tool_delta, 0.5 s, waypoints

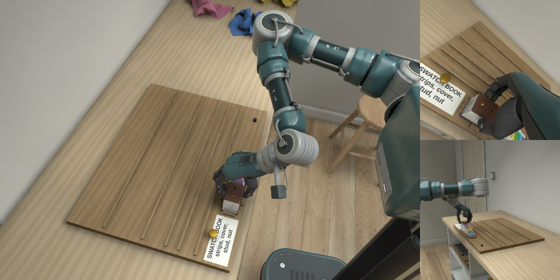R 116 733 468, 1 100 1, -97 0 25, 41, tips 15 18 124, 24 75 125, 6 74 125, -10 42 56, -22 42 51. Base. Camera 815, 6 75 65, 100 -7 0

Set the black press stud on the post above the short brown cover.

R500500473500500500502t500500500i500501500m500501500r500499506l501498506
